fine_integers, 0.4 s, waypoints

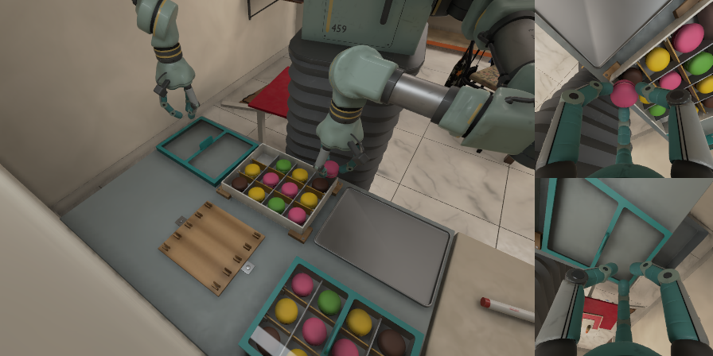R 318 -387 119, 0 0 -100, -23 -97 0, 21, tips 0 -19 147, 16 9 146, -16 9 147. L 339 31 89, -3 -2 -100, 93 -37 -2, 38, tips 0 27 147, 23 -13 147, -24 -13 147. Base. Camera 801 77 553, -60 -28 -75, -40 92 -2
31827,-38654,11909,-31190,3705,-32,2140,0,-1868,14654,1624,908,14641,-1641,919,14651,33914,3088,8882,-26007,-17598,643,3771,0,2716,14669,2272,-1322,14680,-2362,-1331,14655,0,0,0

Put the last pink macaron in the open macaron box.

31862,-38651,11899,-31188,3702,-37,2154,0,-1875,14652,1660,916,14654,-1680,917,14657,31844,-12262,8695,-26683,-16639,1182,2277,0,2433,14574,1865,-1075,14523,-2023,-1165,14510,-3,-5,-3
